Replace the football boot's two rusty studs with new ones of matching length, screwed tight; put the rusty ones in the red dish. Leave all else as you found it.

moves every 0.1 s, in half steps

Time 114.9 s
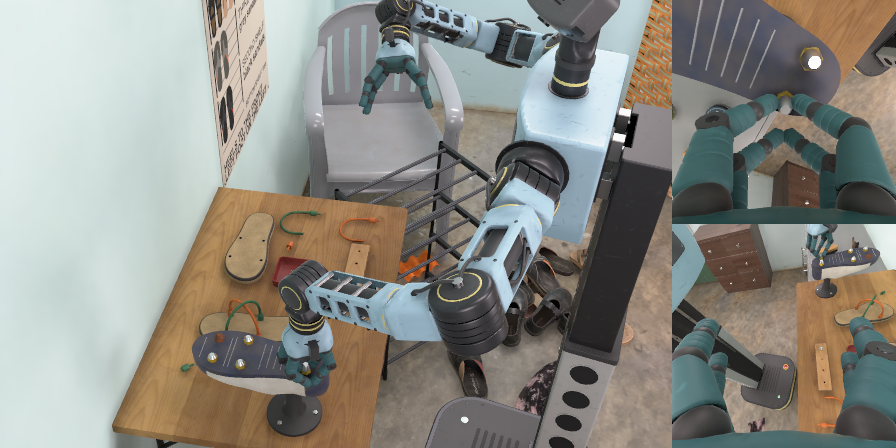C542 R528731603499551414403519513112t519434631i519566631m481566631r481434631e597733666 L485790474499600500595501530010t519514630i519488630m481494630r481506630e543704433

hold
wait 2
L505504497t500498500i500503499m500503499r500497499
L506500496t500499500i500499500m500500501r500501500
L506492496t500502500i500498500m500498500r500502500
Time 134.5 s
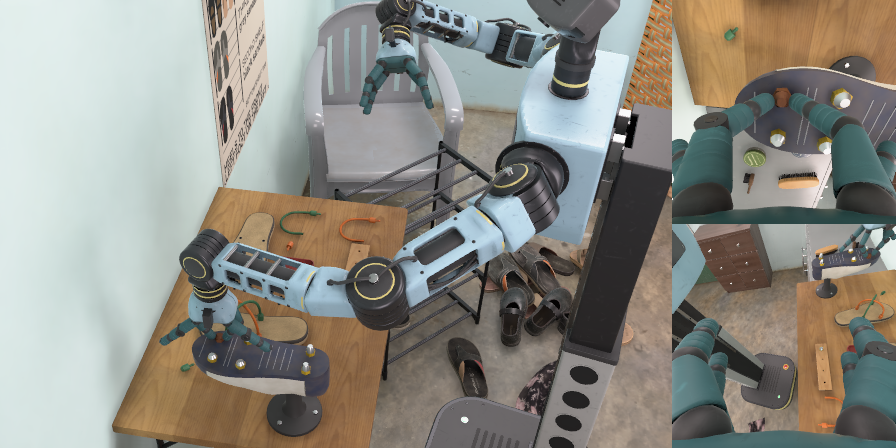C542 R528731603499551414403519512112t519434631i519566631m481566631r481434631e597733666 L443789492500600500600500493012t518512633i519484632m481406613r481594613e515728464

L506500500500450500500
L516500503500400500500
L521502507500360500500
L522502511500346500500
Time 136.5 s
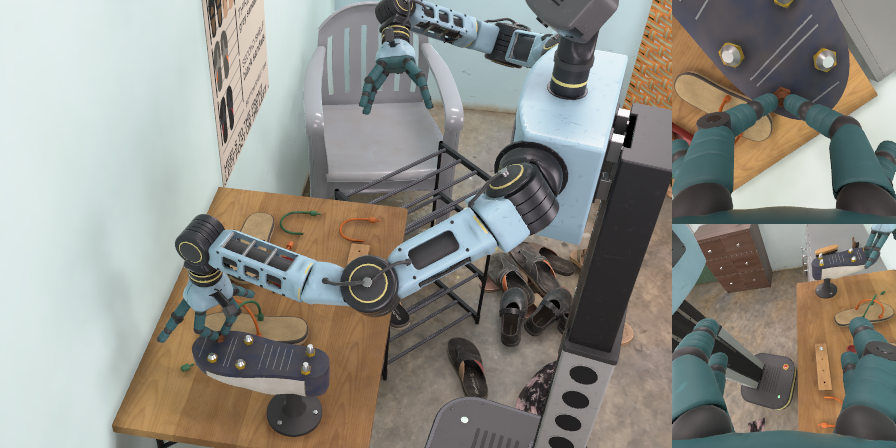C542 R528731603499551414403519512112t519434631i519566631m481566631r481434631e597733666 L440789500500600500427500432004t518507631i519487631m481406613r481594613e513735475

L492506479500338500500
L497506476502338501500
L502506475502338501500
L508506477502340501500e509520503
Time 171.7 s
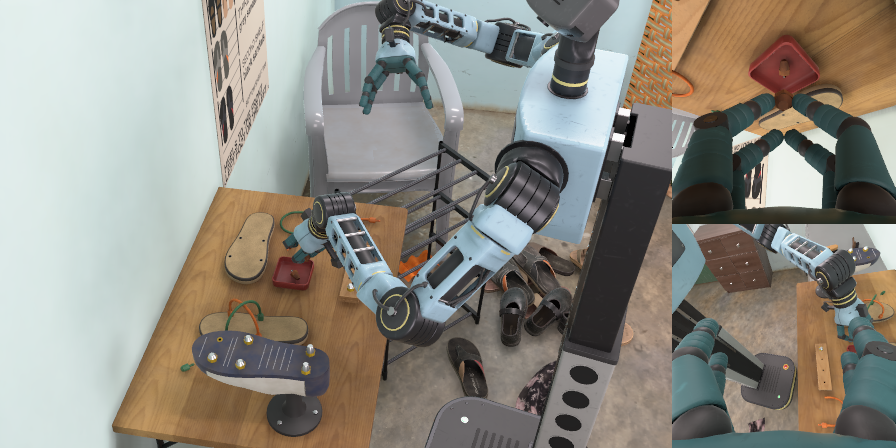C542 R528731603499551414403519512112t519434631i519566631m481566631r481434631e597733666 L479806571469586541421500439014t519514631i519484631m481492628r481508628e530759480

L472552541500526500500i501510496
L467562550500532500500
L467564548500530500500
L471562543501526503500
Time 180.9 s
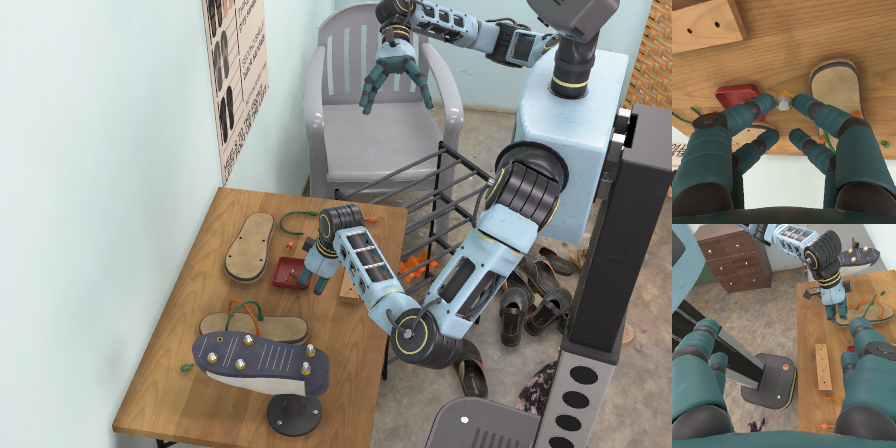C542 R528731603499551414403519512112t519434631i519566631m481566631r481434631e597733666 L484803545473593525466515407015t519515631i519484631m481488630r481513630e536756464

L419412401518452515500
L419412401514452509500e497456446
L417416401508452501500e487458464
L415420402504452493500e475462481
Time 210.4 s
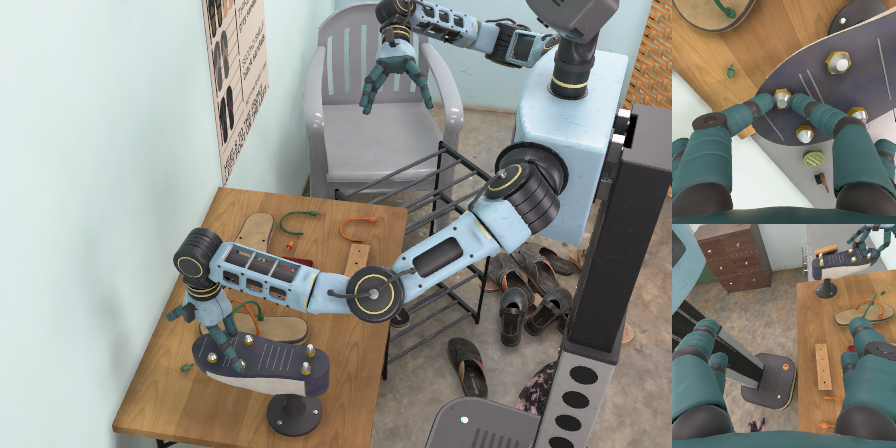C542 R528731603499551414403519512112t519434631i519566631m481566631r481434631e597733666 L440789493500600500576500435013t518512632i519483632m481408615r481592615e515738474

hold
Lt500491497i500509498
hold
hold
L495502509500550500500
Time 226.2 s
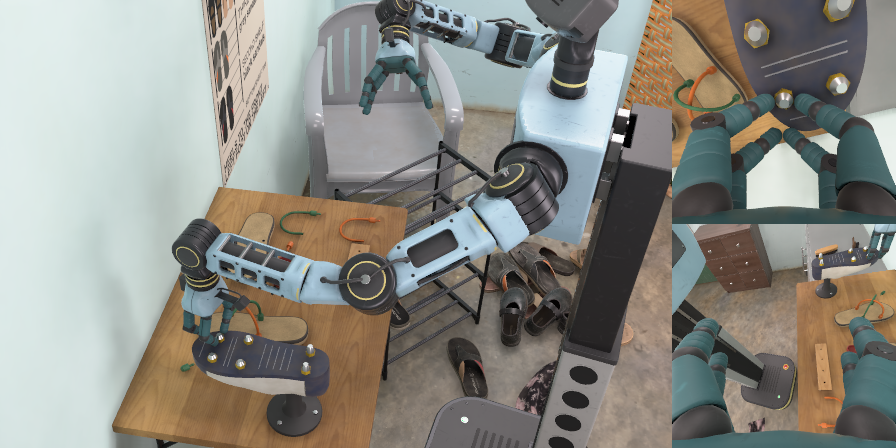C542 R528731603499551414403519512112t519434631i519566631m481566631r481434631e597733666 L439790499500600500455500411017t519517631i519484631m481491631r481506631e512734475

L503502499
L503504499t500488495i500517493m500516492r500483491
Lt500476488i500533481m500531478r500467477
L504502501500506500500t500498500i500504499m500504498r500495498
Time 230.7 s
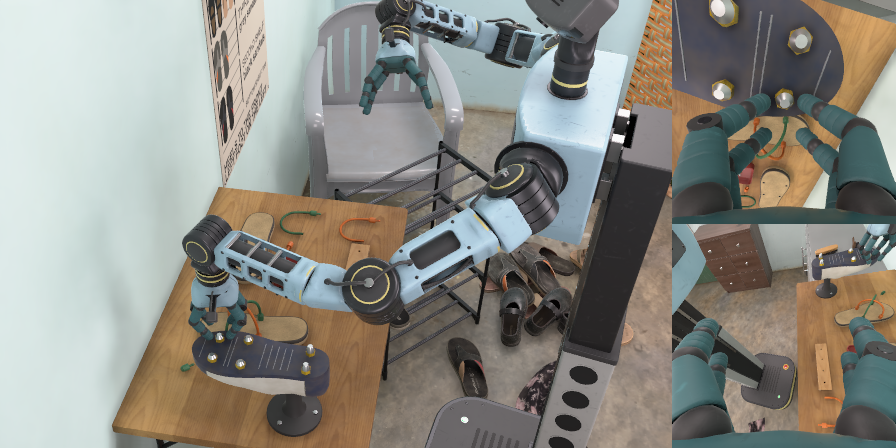C542 R528731603499551414403519512112t519434631i519566631m481566631r481434631e597733666 L443790501500600500400500494023t518519631i519480631m481480631r481520632e514734471

hold
hold
Lt500494500i500505500m500506500r500494500
hold
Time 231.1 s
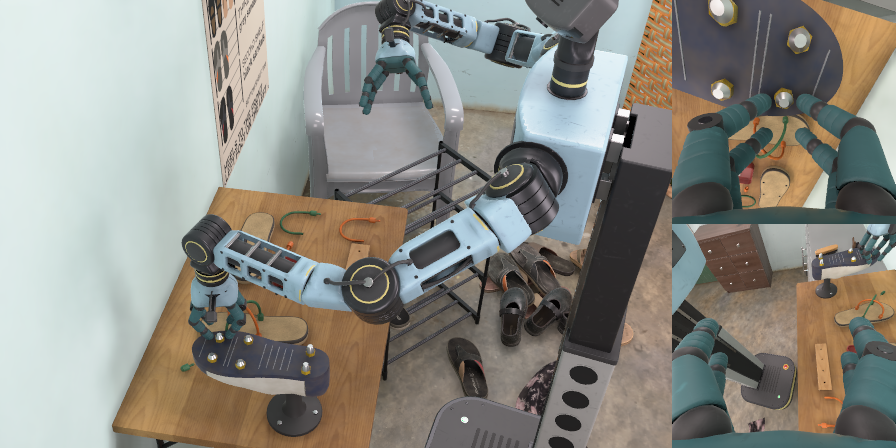C542 R528731603499551414403519512112t519434631i519566631m481566631r481434631e597733666 L443790501500600500400500494019t518517631i519482631m481482631r481518632e514734471

Lt500494500r500494500
Lt500499499i500505500m500506499r500494499
Li500499500m500506500r500494500
Li500499500r500494500
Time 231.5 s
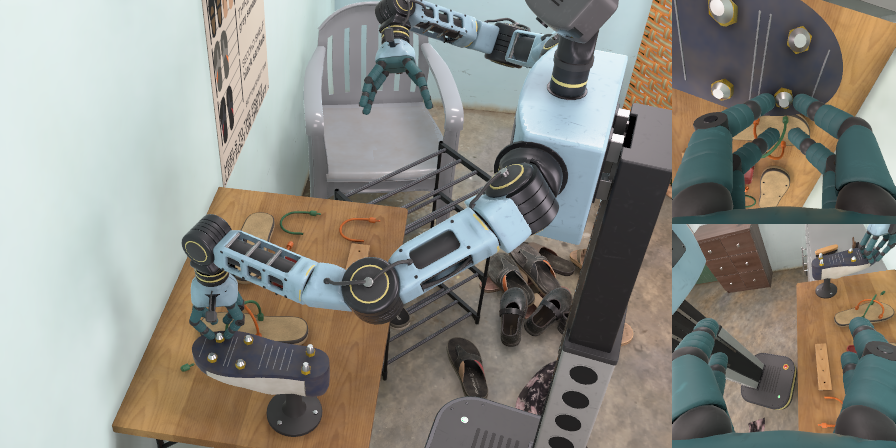C542 R528731603499551414403519512112t519434631i519566631m481566631r481434631e597733666 L443790501500600500400500495016t518516631i519484631m481489631r481511631e514734471

Lt500499500m500505500r500495500
Lt501500500m500505500r500494500
Lt500499500i500502499m500502499r500498499
Lt500488495i500520492m500517491r500482491
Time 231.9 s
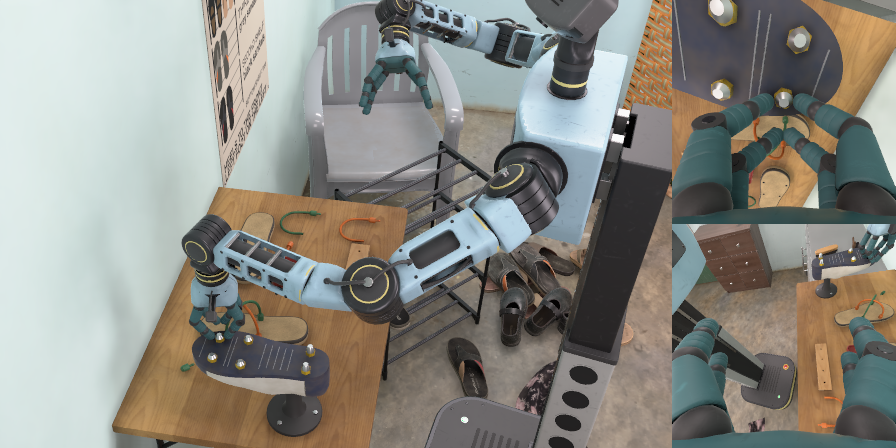C542 R528731603499551414403519512112t519434631i519566631m481566631r481434631e597733666 L443790501500600500400500495016t519515631i519484631m481493631r481507631e514734471

L503500499t500477488i500535480m500532478r500468477
L503504499t500471482i500541470m500538467r500461466
Lt500479488i500532477m500536472r500464471
Lt500478487i500533476m500536471r500464470
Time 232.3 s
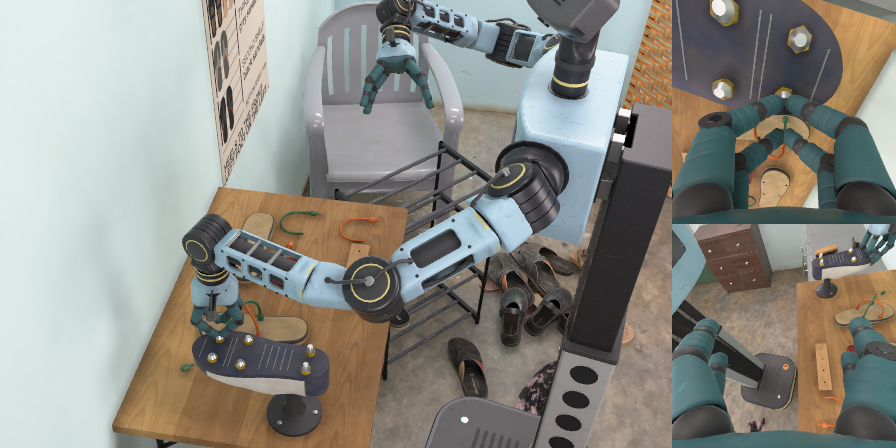C542 R528731603499551414403519512112t519434631i519566631m481566631r481434631e597733666 L443789501500600500400500495001t519509628i519492628m481495630r481504630e513734471

L505508497500524500500i500534475m500536470r500464469
L513508498500566500500t500477486i500535474m500537469r500463468
L519508494500606500500t500476485i500535473m500538468r500462467
L522508490501632498500i500536472m500538467r500462466
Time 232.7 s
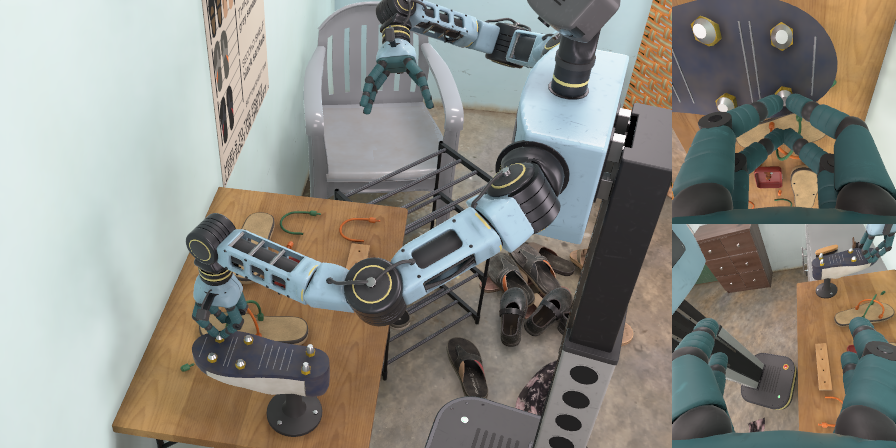C542 R528731603499551414403519512112t519434631i519566631m481566631r481434631e597733666 L445789501499600499405500530001t520509628i519492628m481495630r481504630e514733469

L519508487501618498500
L512508489501580498500
hold
hold
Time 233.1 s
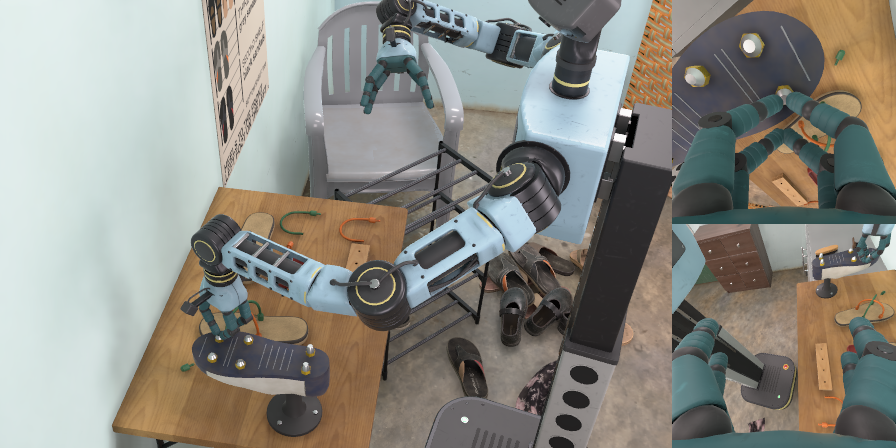C542 R528731603499551414403519512112t519434631i519566631m481566631r481434631e597733666 L447789501500600499426500567002t521509628i519491629m481495630r481504630e515732466

hold
hold
L499506496m500538468r500462467
L499502496t498483490i500527482m500528479r500472478
L499494496t498497499i500507496m500506495r500494495
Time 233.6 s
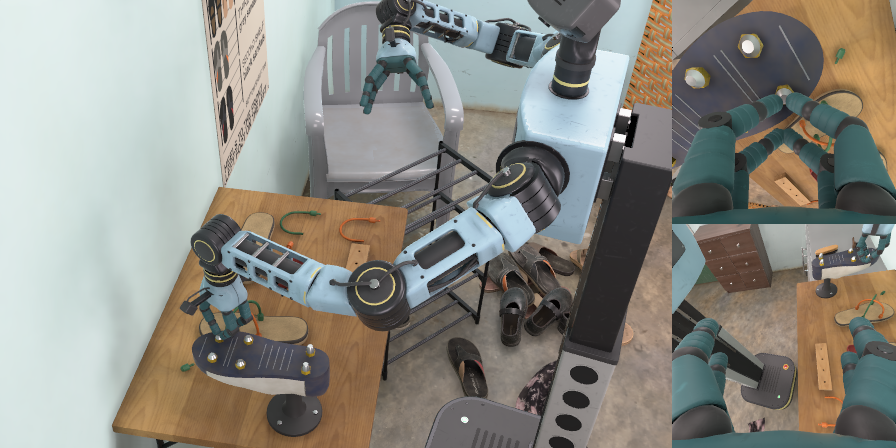C542 R528731603499551414403519512112t519434631i519566631m481566631r481434631e597733666 L447789501500600499427501568002t520509628i519491629m481495630r481505630e515732466

L499486496t498509503i500491502m500488501r500513501
L499472496t499511503i500488502m500486501r500515501
L501462496t499513503i500487503m500487502
L504466499t500506501i500492502
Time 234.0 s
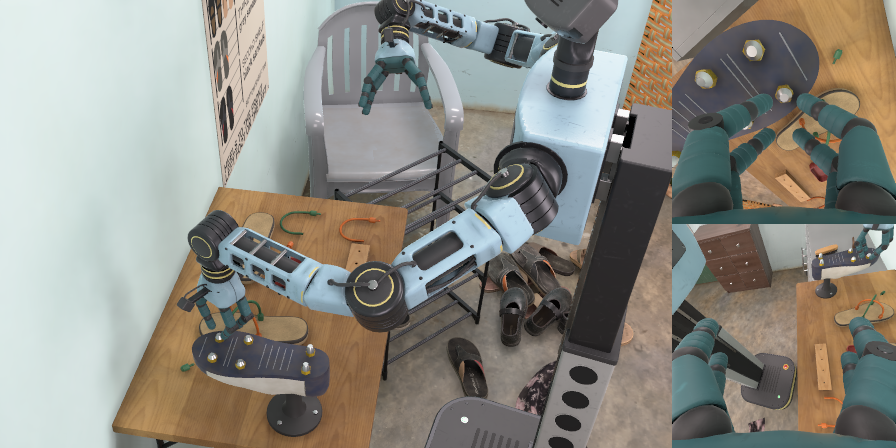C542 R527731603499551414403519512112t519434631i519566631m481566631r481434631e597733666 L446785500500600500427500568024t519520631i519481631m481483631r481518631e515731465

Lt500501500i500498501
hold
hold
hold
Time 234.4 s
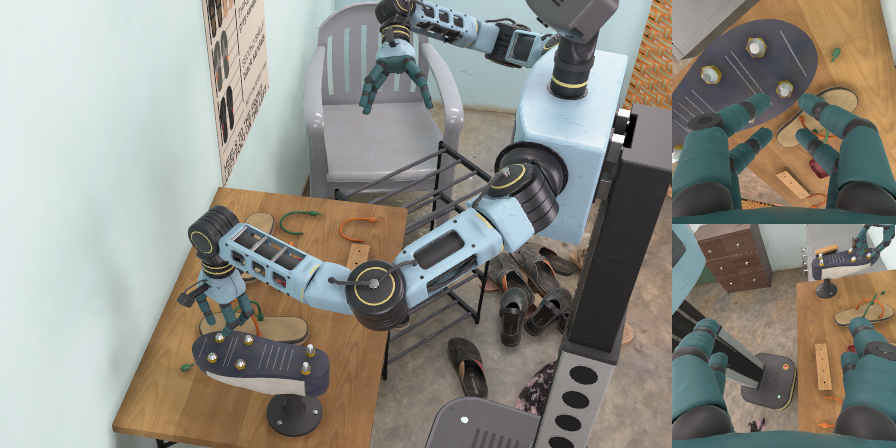C542 R528731603499551414403519512112t519434631i519566631m481566631r481434631e597733666 L446784500500600500427500568024t519520631i519480631m481481631r481520631e515730465

L503474497501500503500t500505500i500494500m500494500r500506500
L509448492500500506500t500517500i500482500m500482500r500518500
L528432472502500520500t500528500i500472500m500471500r500528500
L551432449502500532500
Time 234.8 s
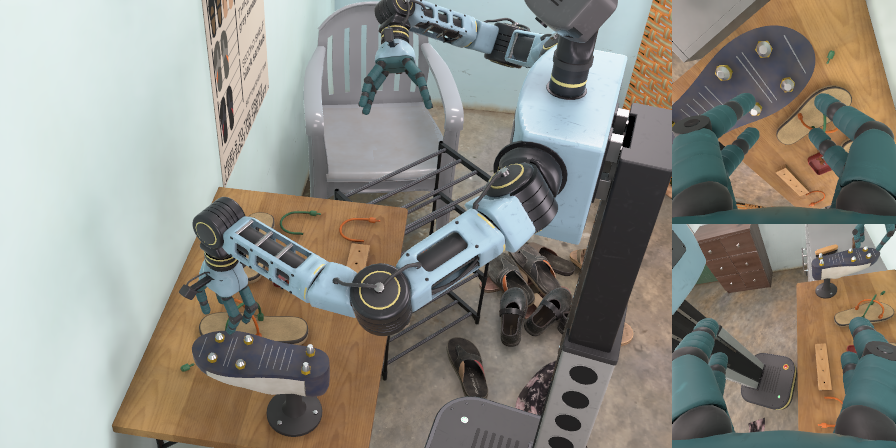C542 R527731603499551414403519512112t519434631i519566631m481566631r481434631e597733666 L448776498494600500427496568062t519540632i519462632m481462632r481538632e516728461

L570440430503500543500
L578448423501500549500i500493499
L577456427501500547500
L572462435501502542500m500499500
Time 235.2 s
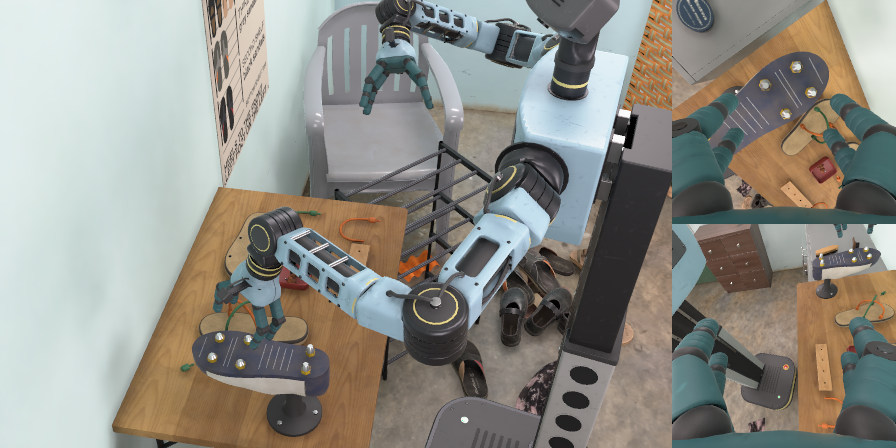C542 R528731602499551414403519512112t519434631i519566631m481566631r481434631e597733666 L458768485467594500431476568081t519548631i519452631m481451631r481548631e534717439

L562468447503502537500
L554476459503502530500
L539484473502502520500
hold
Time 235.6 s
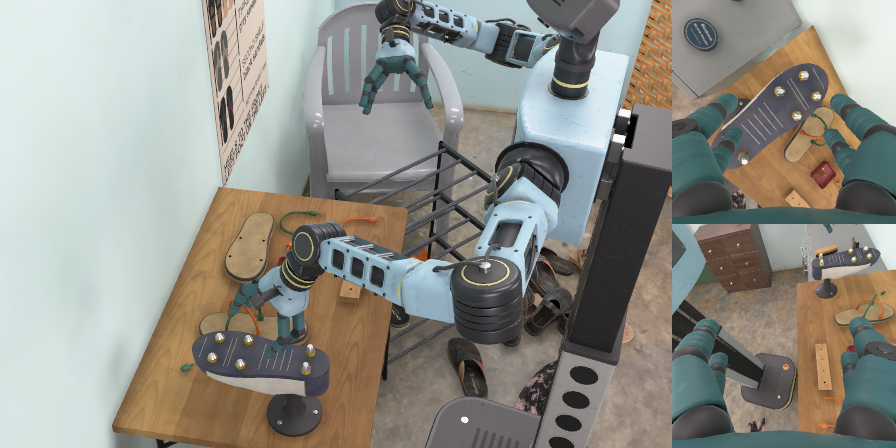C542 R528731603499551414403519512112t519434631i519566631m481566631r481434631e597733666 L465764479453588501436465568081t519549631i519451631m481451631r481548631e548696432

hold
hold
hold
hold
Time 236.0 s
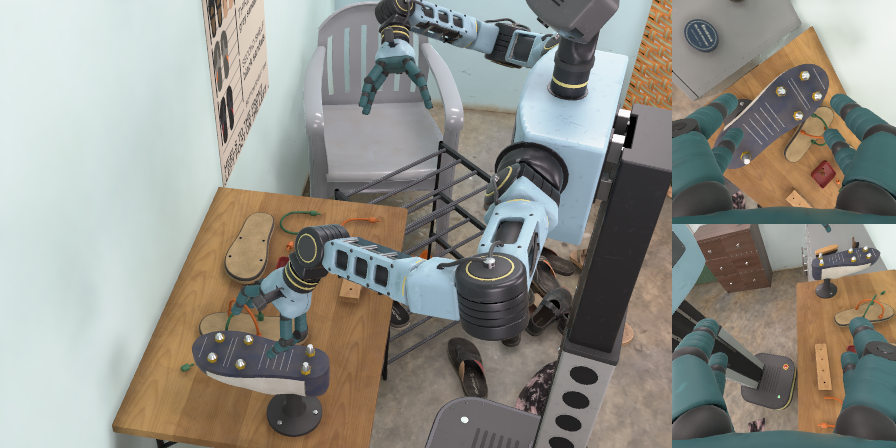C542 R528731603499551414403519512112t519434631i519566631m481566631r481434631e597733666 L466764479452588501436464568081t519549631i519451631m481451631r481548631e550694431

hold
hold
hold
hold
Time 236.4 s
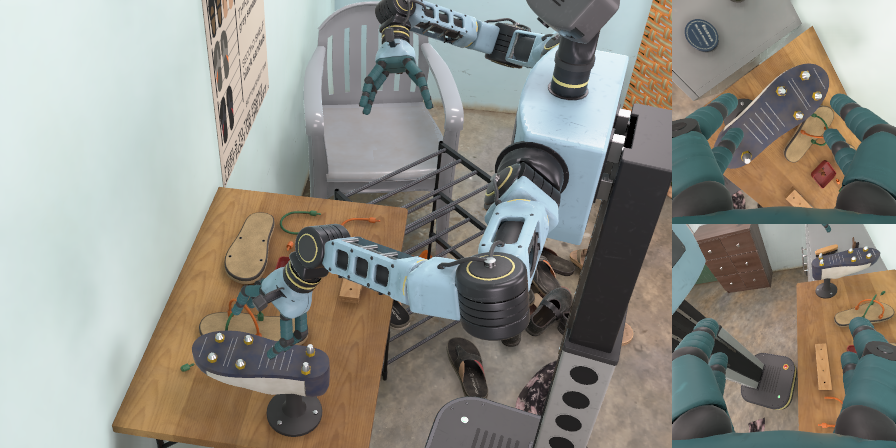C542 R528731603499551414403519512112t519434631i519566631m481566631r481434631e597733666 L466764479452588501436464568081t519549631i519451631m481451631r481548631e550694431

hold
hold
hold
hold
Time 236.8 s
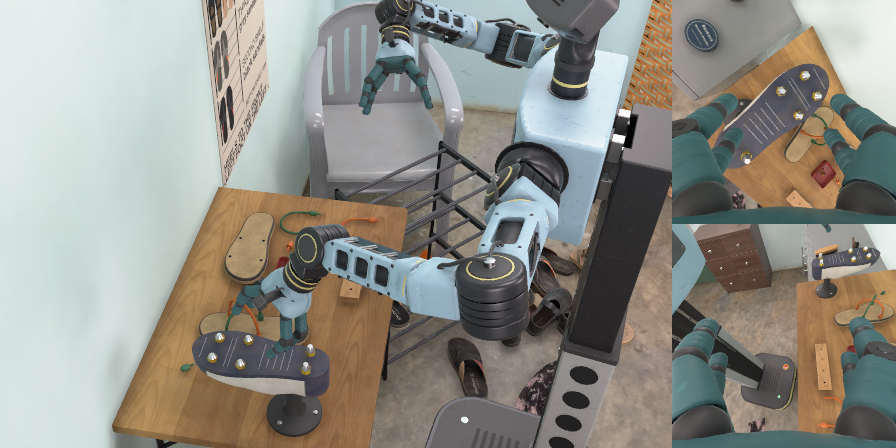C542 R528731603499551414403519512112t519434631i519566631m481566631r481434631e597733666 L466764479452588501436464568081t519549631i519451631m481451631r481548631e550694431

done
